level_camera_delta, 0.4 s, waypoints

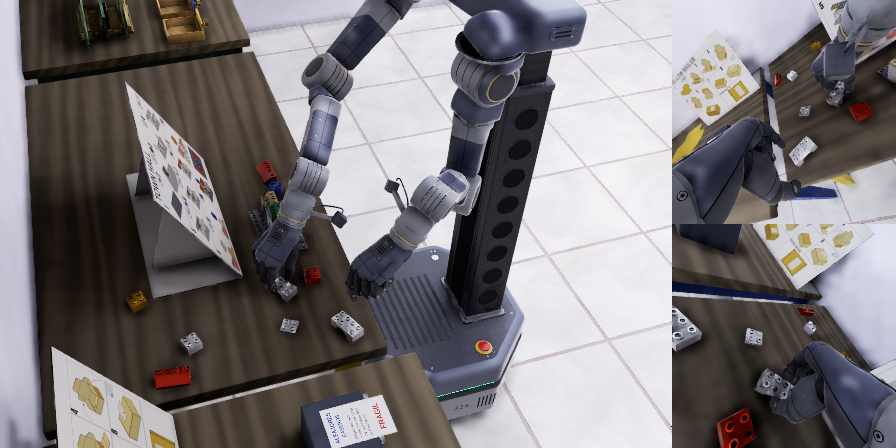R -103 1219 1101, -2 100 -2, -61 -3 -79, 17, tips 15 23 125, 15 65 126, 6 44 74, -10 40 66, -21 39 59. L 80 1141 1014, 0 100 0, 89 0 45, 35, tips 15 -12 124, 15 -81 126, 6 -44 74, -10 -40 66, -22 -39 60. Base. Camera 1243, 1 69 73, 100 -1 0

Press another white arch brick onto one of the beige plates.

R500494499500500500484t502520495i503481494m500500495r499500495l501501496 L500500500500500500499t500500500i500499500m500500499r500500500l500500500 B500500500
